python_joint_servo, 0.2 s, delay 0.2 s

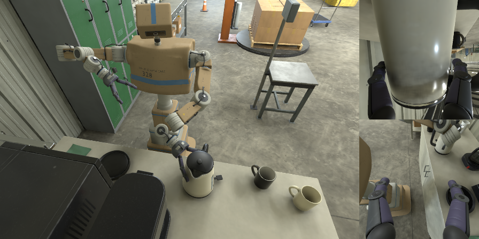R joints 111 56 -84 130 -45 20 -169, 333 -95 1187, 12 76 -63, 99 -13 3, 126, tips 0 -74 146, 0 74 147. L joints 70 10 -68 51 -28 -100 31, 622 343 1045, 44 81 -38, -88 48 0, 126, tips 0 81 143, 0 -80 144. Torso joints 552. Camera 1060 368 1780, -69 -17 -70, -21 98 -2
right.servo_j([1.934, 0.977, -1.474, 2.270, -0.794, 0.356, -2.957])
right.gripper.move(0.126)
right.move_thumb(0.000, -0.074, 0.146)
right.move_index(0.000, 0.074, 0.147)
left.servo_j([1.228, 0.171, -1.186, 0.898, -0.491, -1.737, 0.538])
left.gripper.move(0.126)
left.move_thumb(0.000, 0.081, 0.143)
left.move_index(0.000, -0.080, 0.144)
torso.move(0.552)

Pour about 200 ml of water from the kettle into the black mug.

left.servo_j([1.236, 0.178, -1.190, 0.886, -0.490, -1.718, 0.533])
left.move_thumb(0.000, 0.075, 0.145)
left.move_index(0.000, -0.075, 0.146)
